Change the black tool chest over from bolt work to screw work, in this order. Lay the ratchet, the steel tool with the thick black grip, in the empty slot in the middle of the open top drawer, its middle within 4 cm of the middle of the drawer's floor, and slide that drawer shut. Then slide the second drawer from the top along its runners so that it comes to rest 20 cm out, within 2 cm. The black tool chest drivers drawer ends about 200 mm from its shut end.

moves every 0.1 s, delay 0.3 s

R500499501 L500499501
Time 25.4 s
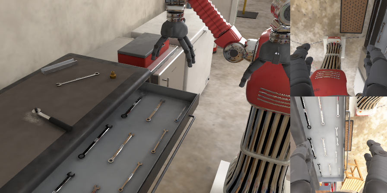C531 R527609488500600500590500456126t518426647i518574647m482574647r482426647e548558567 L596609435500600500410500544126t518574647i518426647m482426647r482574647e676567433

hold
R498499503
R495498506499499501500
R491498509 L501498501
R487498513499498502500 L501498501
R484499516498497503500
R481500519498496503500
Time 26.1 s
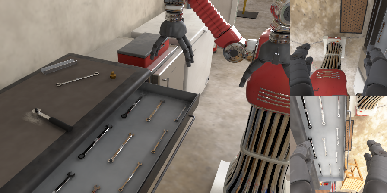C531 R525609490499600499590500457126t518426647i518574647m482574647r482426647e548559568 L596610435500600500410500544126t518574647i518426647m482426647r482574647e676567433

R478501523498496503500
R475503525499495504500
R474505527499494504500
R473508528499494504500
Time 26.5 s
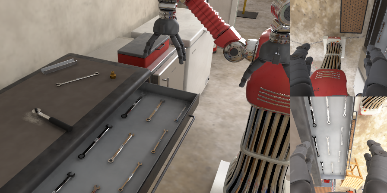C531 R517610497496600496592502461126t518426647i518574647m482574647r482426647e546565576 L596609435500600500410500544126t518574647i518426647m482426647r482574647e677567433

R473511528499493504500
R473513528500492504500
R473516526501490504500e492528518
R474519524501489504500e490532515
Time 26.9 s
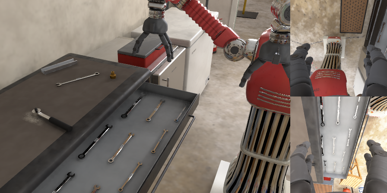C531 R507612507492599494595506468126t518426647i518574647m482574647r482426647e544571583 L596609435500600500410500544126t518574647i518426647m482426647r482574647e676567433

R475522521502488504500e489534513
R476523517502488505500e488534509
R478524512503486505500e487536506
R480525508504485505500e487534501
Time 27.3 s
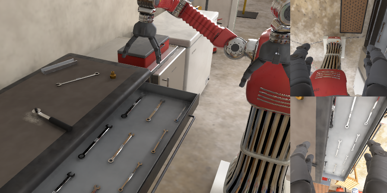C531 R494621518487599493598512485126t518426647i518574647m482574647r482426647e539586591 L596609435500600500410500544126t518574647i518426647m482426647r482574647e676567433

R481524502504484505500e486533496
R482522497505484505500e486532493
R484520492505483506500e485532489
R486518488506483506500e486528486
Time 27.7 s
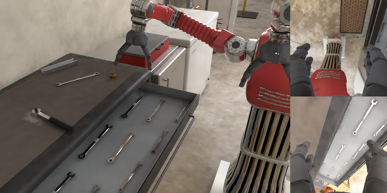C531 R485632521482598493598518506126t518426647i518574647m482574647r482426647e534601593 L596609435500600500410500544126t518574647i518426647m482426647r482574647e677567433

R488514483506482507500e486525483
R489510482506483507500e487519481
R490505479506483508500e488516481
R492503478507484508500e489513478
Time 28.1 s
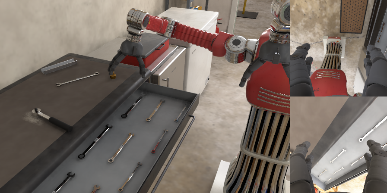C531 R479640517476597496592524532126t518426647i518574647m482574647r482426647e528613587 L596609435500600500410500544126t518574647i518426647m482426647r482574647e677567433

R494499477507485508500
R494496477506486508500
R495493478506487508500e492506480 Le501500500
R496491479506488508500e492503481
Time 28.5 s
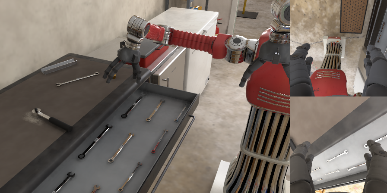C531 R475641508467594498580529553126t518426647i518574647m482574647r482426647e524617580 L596609435500600500410500544126t518574647i518426647m482426647r482574647e677567433

R497489479506488508500e493501481
R498489481506489507500e494501483
R498490486505492506500e496500487
R499490489503494506500e497498490
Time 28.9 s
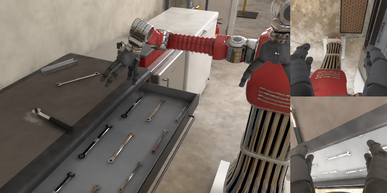C531 R472638498456590499564532570126t518426647i518574647m482574647r482426647e520620570 L596609435500600500410500544126t518574647i518426647m482426647r482574647e677566433

R500491491503495505500e497497492
R501493493502496503500
R500495496501498502500
hold
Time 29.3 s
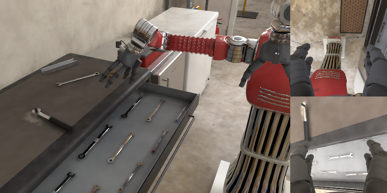C531 R472635493450587499555532577126t518426647i518574647m482574647r482426647e519620566 L596609435500600500410500544126t518574647i518426647m482426647r482574647e677566433

hold
hold
hold
hold
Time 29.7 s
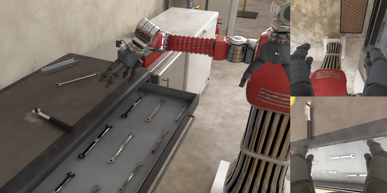C531 R471634492448585499552532579126t518426647i518574647m482574647r482426647e519620564 L596609435500600500410500544126t518574647i518426647m482426647r482574647e677567433

hold
R501498501
hold
hold
